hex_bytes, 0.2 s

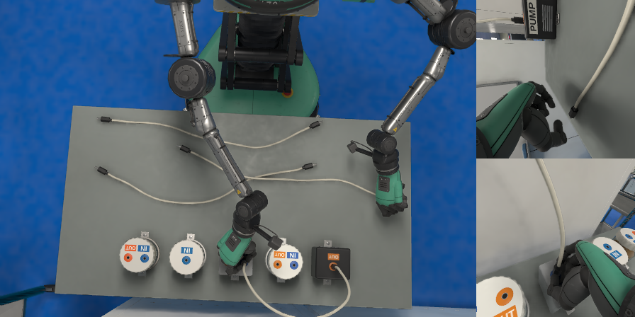R 41 1380 -68, 29 89 -34, -75 0 -66, 2, tips 18 35 106, 19 59 108, 7 45 62, -10 44 56, -22 42 51. L 475 1431 100, 68 68 -26, 36 0 93, 14, tips 17 -26 106, 17 -67 108, 6 -43 74, -10 -40 66, -22 -39 60. Base. Camera 1474, 2 99 15, 100 -2 0

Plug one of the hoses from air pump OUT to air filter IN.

81C8047D57FD8197FCFF07FA73487F7D18D38A0800800800800800800800800800800800800800800800D9F800800800800800800800800800800800800800800800800800800
